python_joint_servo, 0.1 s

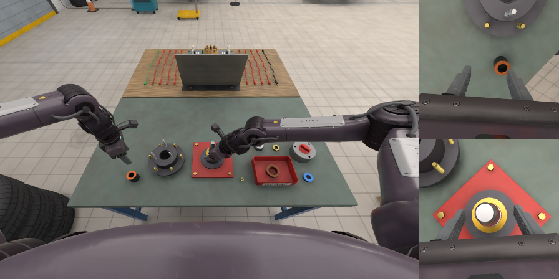R joints 83 36 -113 107 -33 -22 -81, 479 -14 84, 34 40 -85, 77 -64 0, 82. L joints 105 67 -121 108 -73 0 -114, 428 342 139, 0 0 -100, -89 -45 0, 60. Torso joints 785. Base. Head 0 55. Camera 129 1 685, 57 0 -82, 0 -100 0
right.servo_j([1.445, 0.630, -1.971, 1.872, -0.580, -0.378, -1.411])
right.gripper.move(0.082)
left.servo_j([1.839, 1.177, -2.106, 1.884, -1.267, 0.009, -1.991])
left.gripper.move(0.060)
torso.move(0.785)
base.move(0.000, 0.000, 0.000)
head.move(-0.001, 0.961)

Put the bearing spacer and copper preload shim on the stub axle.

right.servo_j([1.525, 0.663, -1.911, 1.952, -0.697, -0.349, -1.325])
left.servo_j([1.756, 1.249, -2.145, 1.943, -1.176, -0.089, -2.012])
head.move(0.001, 0.962)
